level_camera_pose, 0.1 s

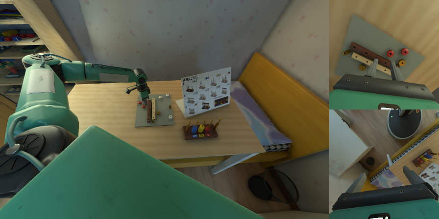R 518 194 21, 0 100 0, -89 0 45, 110. L -141 574 534, 0 100 0, -39 0 92, 37. Base. Head 27 51. Camera 657, 0 78 63, 100 0 0
R629548255500600500411500545110 L465643383500600500461500592037 B500500500 E500500

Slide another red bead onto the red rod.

L460648386500600500461500592037 E499500
